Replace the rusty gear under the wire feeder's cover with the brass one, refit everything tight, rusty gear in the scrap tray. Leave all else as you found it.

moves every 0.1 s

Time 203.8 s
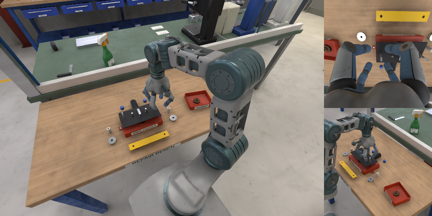C550 R497633370500600500406500535058t500462657i539500657m500538657r462500657e543552317

R549501504
R537504503
R526510502
R517520502
R513530501e502505504
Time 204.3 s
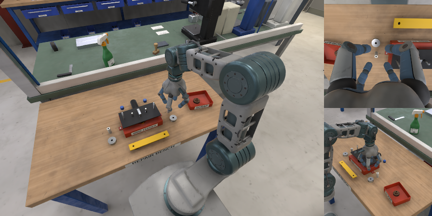C550 R515637372500600500406500535058t500462657i539500657m500538657r462500657e550551312

R509541501e497508509
R505547500e494508514
R502543501e493507514
R501532500e494506512
R501517499e497504506
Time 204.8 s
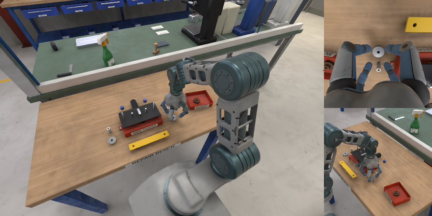C550 R518658372500600499406500535058t500462657i539500657m500538657r462500657e547555319

Re499501502
hold
hold
hold
R500509500
R500517500
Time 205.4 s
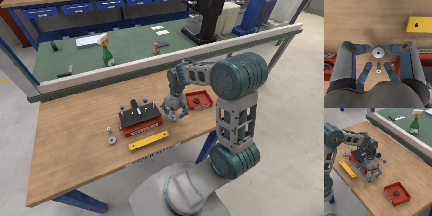C550 R518661372500600500406500535058t500462657i539500657m500538657r462500657e546556320

R500519501
R500514501
R500508500
hold
hold
